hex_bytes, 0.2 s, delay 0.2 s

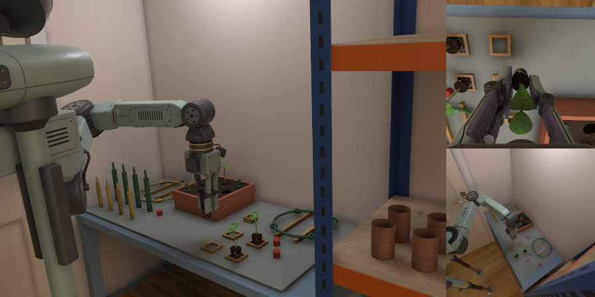R -76 428 1064, 0 100 0, -75 0 66, 23. Base. Camera 543, -2 25 97, 100 7 0

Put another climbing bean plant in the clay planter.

75E9647C88047F0B16D0E800800800
